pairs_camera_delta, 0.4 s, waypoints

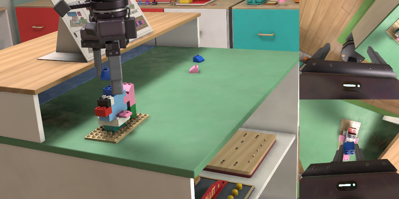R -107 -70 1267, 3 90 44, -99 -4 15, 31. L -63 -41 956, 8 94 33, -8 -33 94, 110. Base. Camera 519, -8 -94 -33

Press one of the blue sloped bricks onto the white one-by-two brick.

R: position x=-9 y=+30 z=+8 rotation rx=+1.4 ry=+14.7 rz=+7.8 grip=-31 | L: position x=+0 y=+0 z=+0 rotation rx=+0.0 ry=+0.6 rz=+0.2 | base forward=+0 left=+0 turn_left=+0.0
